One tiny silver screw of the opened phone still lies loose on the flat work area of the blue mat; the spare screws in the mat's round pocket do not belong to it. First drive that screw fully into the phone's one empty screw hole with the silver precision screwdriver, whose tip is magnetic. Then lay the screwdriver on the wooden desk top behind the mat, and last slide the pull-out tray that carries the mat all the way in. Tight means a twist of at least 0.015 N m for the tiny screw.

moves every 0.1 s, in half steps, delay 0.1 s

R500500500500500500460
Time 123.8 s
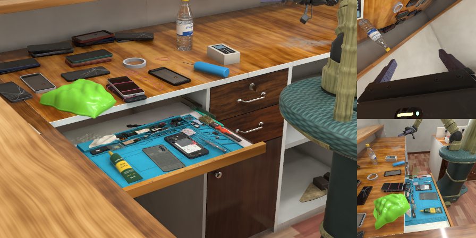C525 R575620758401507508490466406110e636558699

R478514483504492493460
R444538458513478484460
R420552443519468479460
R420556440520466477460
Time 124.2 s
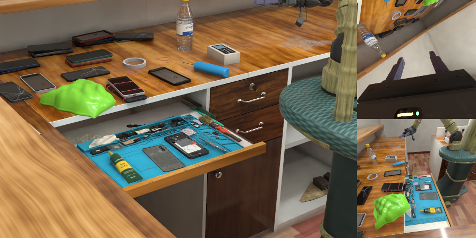C525 R567625752401514498498473404055e632559699

R424556438521466475460
R426556435523464477474
R429558430526460479500
R437558428528458480500
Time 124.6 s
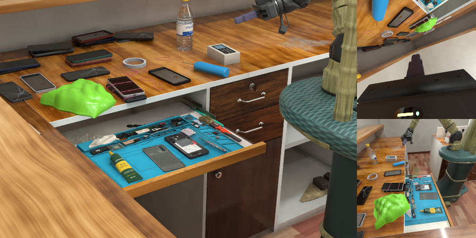C525 R550638738409533476521488403000e621560701

R441556426529458481500
R444558425531456482500
R447558424532452485500
R451556425533450486500
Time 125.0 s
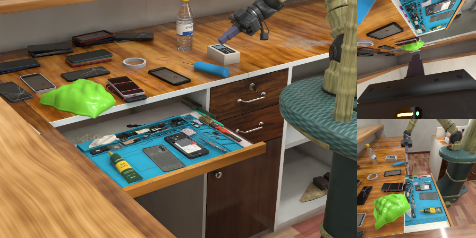C525 R537651721425552458551504414000e608561701

R457554427534448489500
R462552427534448491500
R465548434533448493500
R468544436534446496500
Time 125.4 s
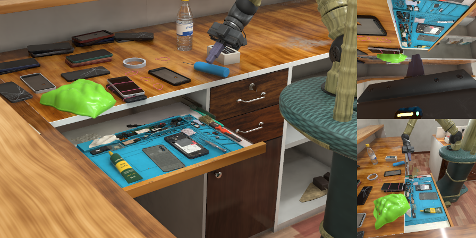C525 R528661707446567449577516439000e594562699

R468542439533446498500
R470542440532446499500
R471538443532446502500
R470534444531446504500
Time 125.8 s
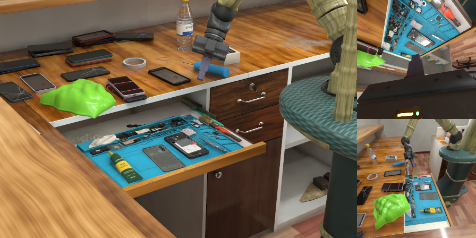C525 R520672692470582451596526486000e580563693

R469530446530444505500
R469528449529444507500
R467526448528444509500
R467524445525444509500
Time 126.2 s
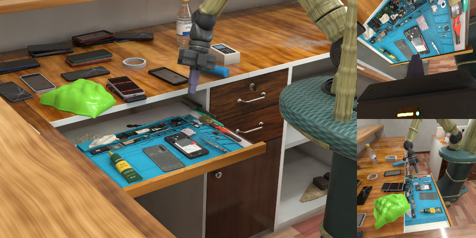C525 R514678682484590460592528527000e568564685

R465522444525444509500
R464520445524444511500
R464518443523442513500
R463514440523442513500
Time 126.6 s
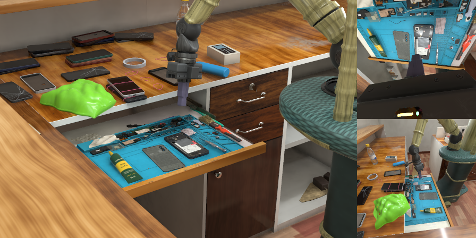C525 R505684668492596474565525572000e558565674

R462514434522442514500
R461514431519442515500
R462518430518442512500
R461522424518442512500
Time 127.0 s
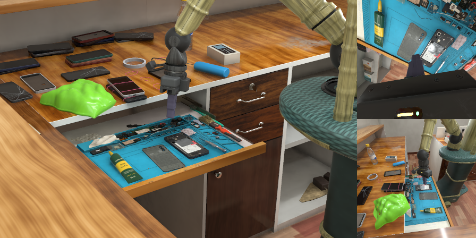C525 R498687655491598484530518594000e550566662

R458528418517440511500
R458534415516442508500
R462540427513450502500
R469548441513464492500
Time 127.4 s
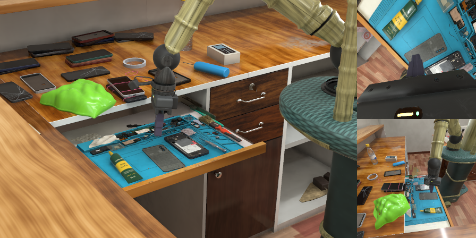C525 R489693638489599493485505599000e542571647

R478550464510478488500
R486548481507492486500
R493532496505500489500
R498514499
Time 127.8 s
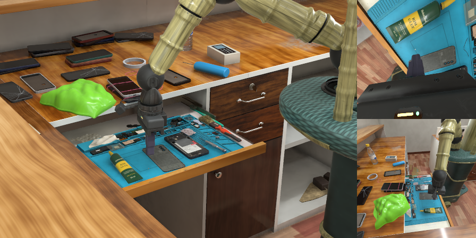C525 R484705629499600499467500594000e533584638

hold
R500498500500500500500
hold
hold
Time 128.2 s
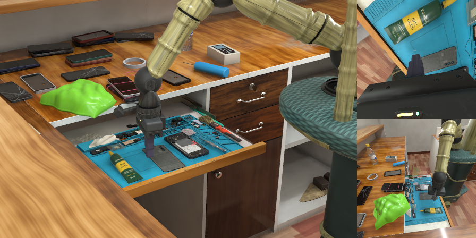C525 R483706629500600500467500595000e532586637

hold
R499510497497500508500
R499518494496500514500
R501516496496500509500
R499508497498500506500
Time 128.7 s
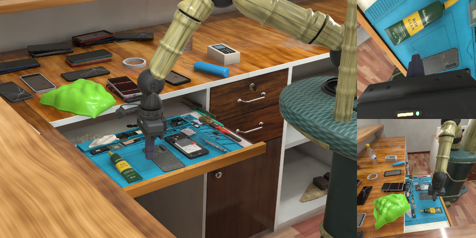C525 R483707628497600499467500595000e532586637

hold
hold
R500500500
hold
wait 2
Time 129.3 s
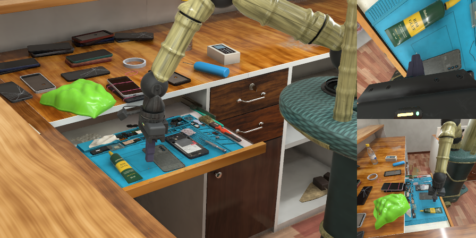C525 R483709628493600498467500595000e532586637

hold
R500512500502500494500
R499526502503500488500
R499528502502500489500
R500520500502500494500
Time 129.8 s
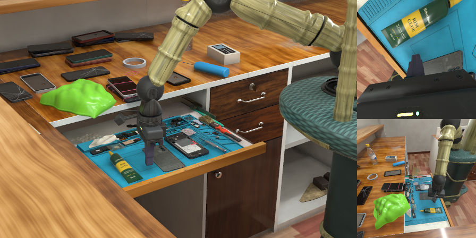C525 R483713628498600499467500595000e530590637

R500512500502500497500
R498508499
R497504501
hold
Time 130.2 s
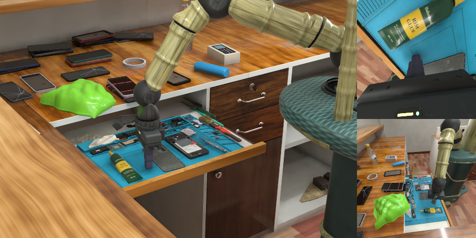C525 R483715628500600500467500595000e529593636

R496506499
R492504497
R491506496
R492504497
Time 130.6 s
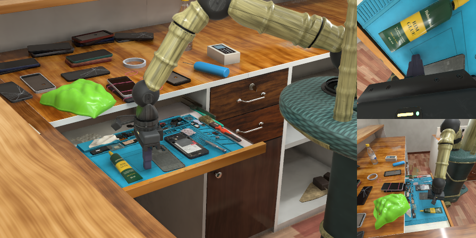C525 R481715628500600500467500595000e529594636

hold
R495504497
hold
R497502498
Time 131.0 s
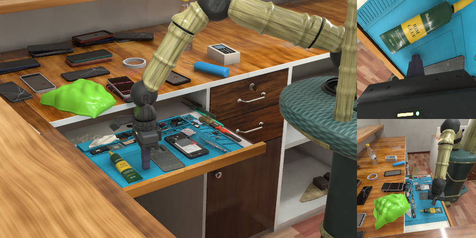C525 R481715627501600500467500595000e528595636

R498498499
R498494499
R498486499
R497478498
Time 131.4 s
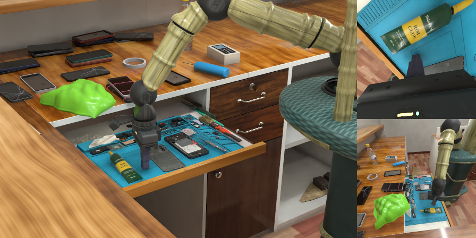C525 R480714627500600500467500595000e528594636

R494476498
R494478498
R498486499
hold
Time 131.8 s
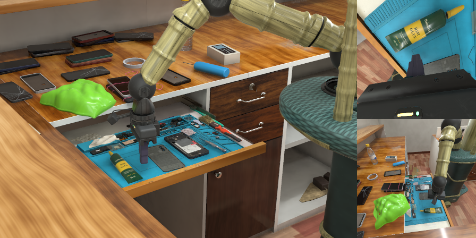C525 R479710627500600500467500595000e530591636

hold
hold
hold
hold
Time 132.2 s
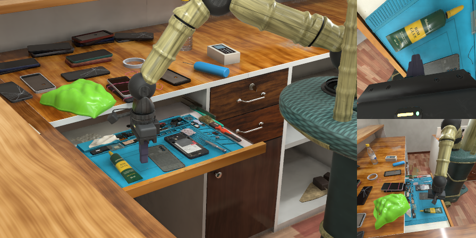C525 R479709627500600500467500595000e530591636

hold
hold
hold
hold
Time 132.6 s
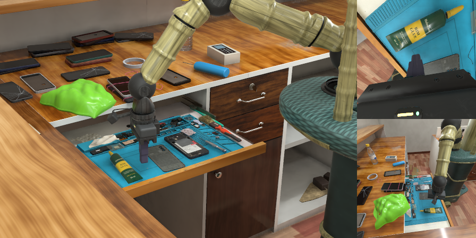C525 R479709627500600500467500595000e530591636

hold
hold
hold
hold
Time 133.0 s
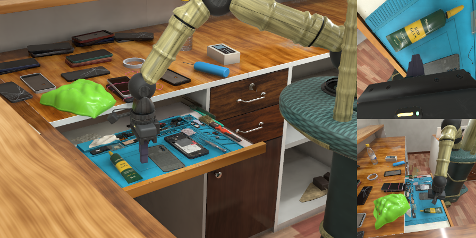C525 R479709627500600500467500595000e530591636

hold
hold
R524478511499514504530
R548458522498526506500
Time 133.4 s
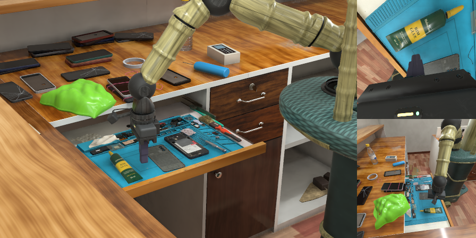C525 R480709627500600500469500595000e530591636

R562460526499532504500
R563480527499536502500
R563490527498536499500
R565492528499536497500
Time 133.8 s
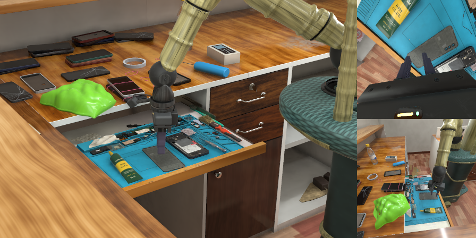C525 R491703632497600500490500599030e536578637

R566494527499538497500
R566494527499538497500
R567494529501536498500
R566494527501536498500
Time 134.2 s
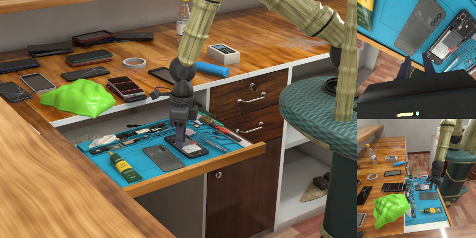C525 R507701639498600500522501598030e540571638

R566494527499538497500
R565494528498538499500
R567494529498536499500
R566494527501536498500
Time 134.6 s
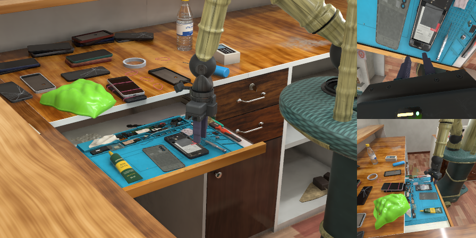C525 R520700644499600500545501589030e544566641

R565494526501536498500
R562494526499536497500
R554494523499532497500
R544496517500524500500
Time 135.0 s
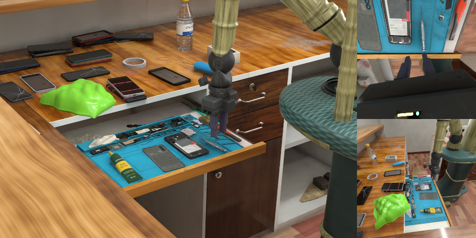C525 R535699651500600500570500571030e548563647

R523496508500514500500
R508498503
hold
hold
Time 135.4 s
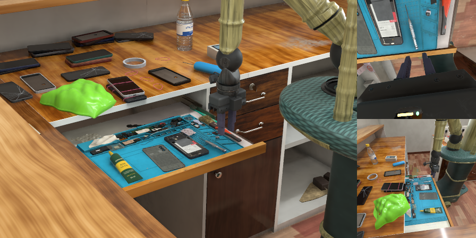C525 R540698652500600500576500565030e550561650

hold
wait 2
R499526502500498500490
R499552504
R498558503500498500500
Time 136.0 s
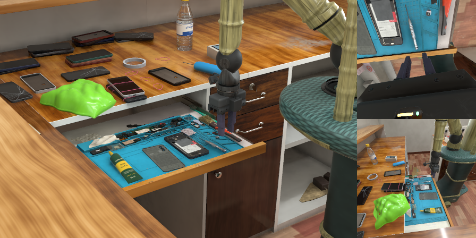C525 R540700653500600500576500565024e549563650

R499550502
R500540500
R500532500
R500522500
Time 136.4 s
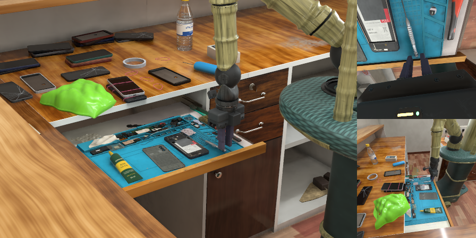C525 R540712653500600500575500566020e541574654

R500516500
R500508500
hold
hold
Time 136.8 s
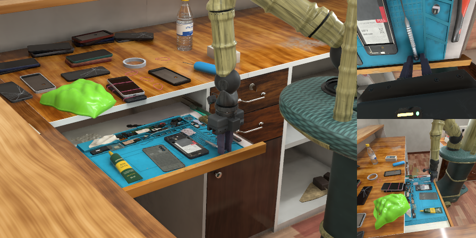C525 R539715653500600500575500566020e539578655

R501502498500500500497
hold
hold
R499500497500500500497
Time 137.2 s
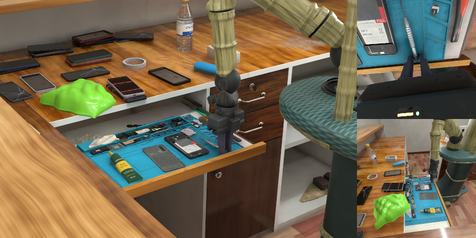C525 R540715653500600500575500566017e539578654

hold
R498502499499500502497
hold
R502500501500500500497
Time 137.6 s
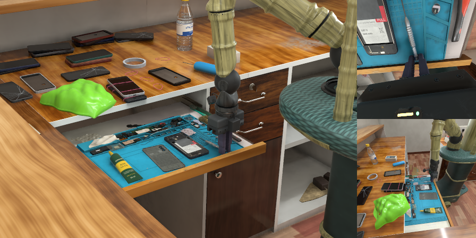C525 R539715653500600500575500566012e539578654

hold
hold
hold
R500500500
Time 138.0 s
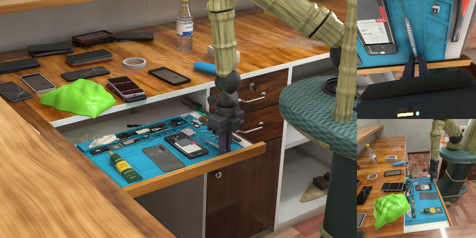C525 R540715653500600500575500566011e539578655

hold
hold
R499484502
R492468509
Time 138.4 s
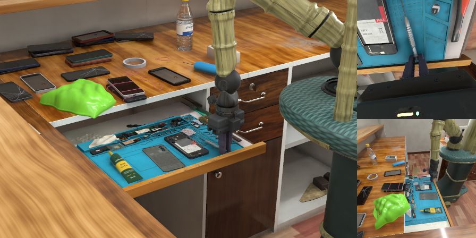C525 R540715653500600500575500566011e539578655

R470462531500504500500
R448466554500510500500
R436470568500512500500
R433470573500512500500
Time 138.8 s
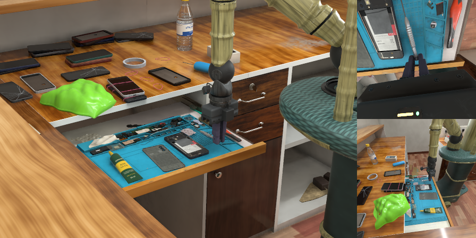C525 R533708660500600500577500563011e544572656

R434470571500510500500
R438470569500510500500
R451470564
R466470552
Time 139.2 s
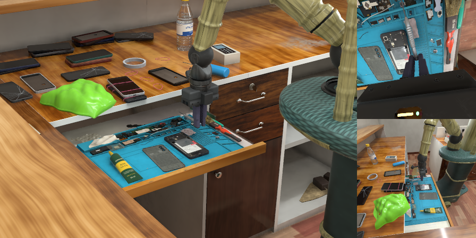C525 R519702675500600500582500557011e546571660

R476466540
R484460528
R489452517
R492446512
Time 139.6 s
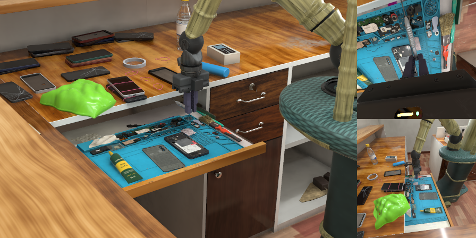C525 R513694684500600500583500556011e549569663

R490442515502500501500
R486440522503500502500
R480444527508500505500
R476450532512500508500
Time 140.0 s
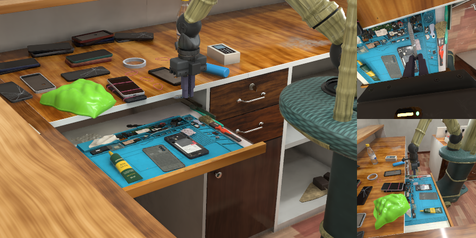C525 R511682688499600501583500556010e554562661

R474458536513500509500
R476466537515500510500
R477476535515500510500
R480482530513500509500
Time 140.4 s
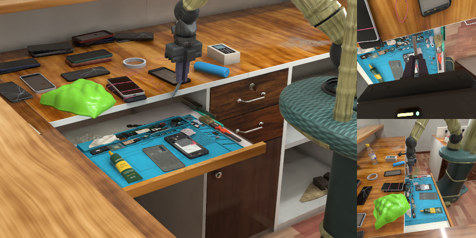C525 R506672696493599510583500556011e556559658

R485488523508500505500
R489492517505500503500
hold
hold
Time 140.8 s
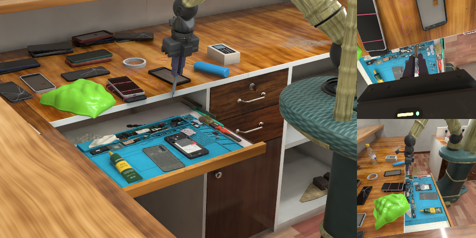C525 R502670701489598517583500556010e556559658

hold
R500500500
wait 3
R498498503
R497498505
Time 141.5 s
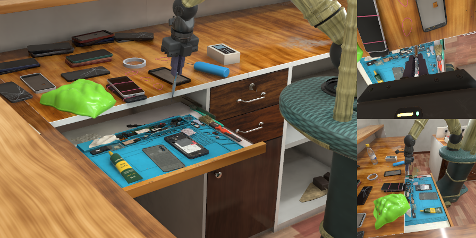C525 R502670701489598517583500556010e556559658

hold
hold
hold
R507498483502498501495
R514498464501496503495
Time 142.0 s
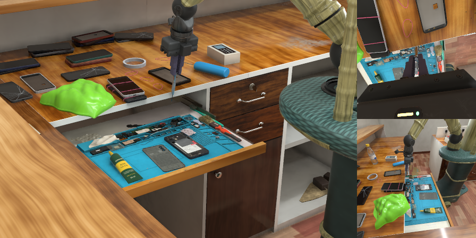C525 R501670702489598517583500556010e556559658

R513502451503488507495
R509508446504480512500
R506516439506472513500
R503516437506470516500
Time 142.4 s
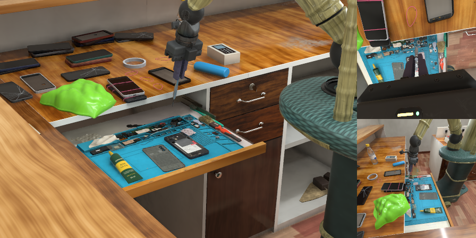C525 R504671692482597518577503563009e559555654

R502518435506470516500
R502518435508470517500
R502518435508468517500
R502516435506468516500
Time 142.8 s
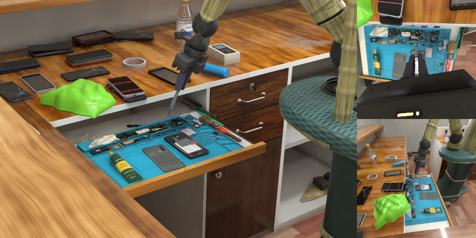C525 R504675678466592518560507580009e560552651

R504518436506468516500
R505518434506470516500
R503518433506470516500
R503516433508468517500
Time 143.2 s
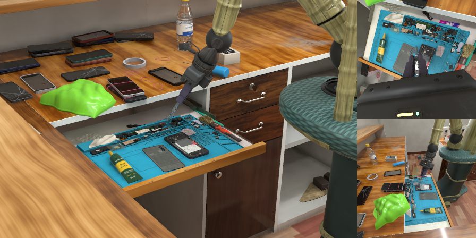C525 R505679664451587513539508592009e558553648

R503516433508468517500
R503516433506470516500
R505518434506470516500
R505518434508468517500
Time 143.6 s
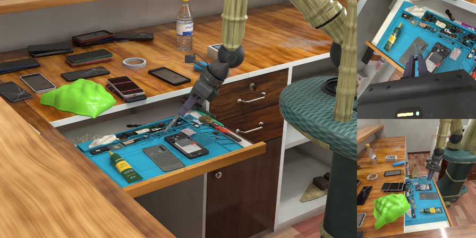C525 R506682649439579504515506599009e552558644

R504518436506470516500
R502522442503472517500
R501530458503478517500
R497534476502484516500
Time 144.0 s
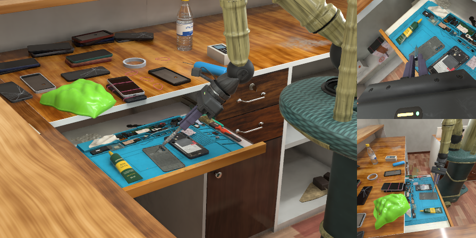C525 R506687635430571493492502600009e544566640

R495534489500488512500
R497530498498494506500
R497518501498498503500
hold
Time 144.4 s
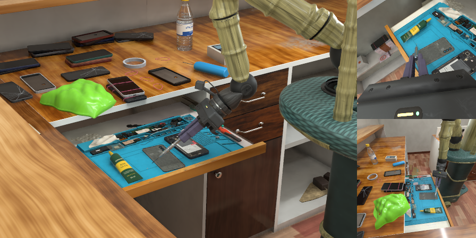C525 R506693632425565487483500599009e536578641

hold
hold
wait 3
R500502500
R497506501
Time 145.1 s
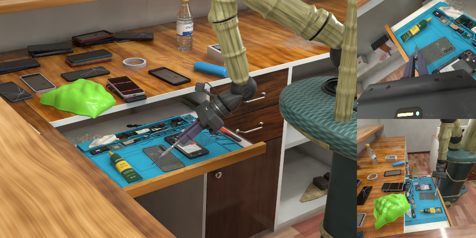C525 R505695632425564486483501598009e536580642

R497508501
R497508501
R497504501
R497502501
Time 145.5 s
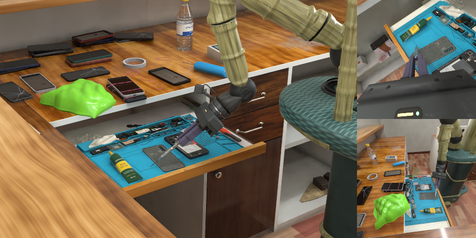C525 R505696632425564486483501598009e535581642

R498500499
R497500498
R497500498
R496502499
